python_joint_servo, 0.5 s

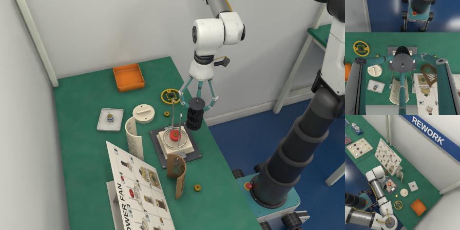R joints 70 55 -86 137 73 -90 18, 404 -171 236, -1 0 -100, 46 89 0, 54, tips 0 -32 199, 28 17 199, -30 17 199. Torso joints 534. Base. Camera 701 428 979, -20 -60 -78, -96 29 3
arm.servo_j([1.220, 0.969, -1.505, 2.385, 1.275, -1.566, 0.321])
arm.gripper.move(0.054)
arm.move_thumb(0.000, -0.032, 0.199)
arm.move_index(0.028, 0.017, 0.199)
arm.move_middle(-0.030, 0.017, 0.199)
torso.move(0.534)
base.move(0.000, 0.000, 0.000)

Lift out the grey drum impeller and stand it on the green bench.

arm.servo_j([1.213, 0.792, -1.548, 2.370, 1.234, -1.583, 0.490])
arm.gripper.move(0.039)
arm.move_thumb(0.000, -0.017, 0.195)
arm.move_index(0.006, 0.006, 0.193)
arm.move_middle(-0.009, 0.005, 0.193)
